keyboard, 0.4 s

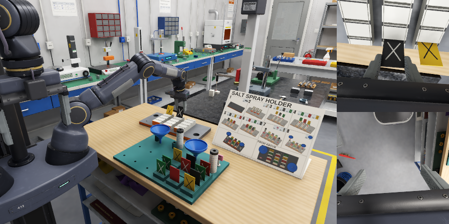R -281 220 430, 0 100 0, 65 0 76, 110. L 79 499 1248, 11 98 15, -81 1 58, 44. Base. Camera 601, 0 39 92, 100 0 0

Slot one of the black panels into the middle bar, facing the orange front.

L> a2 f10 s3 x10
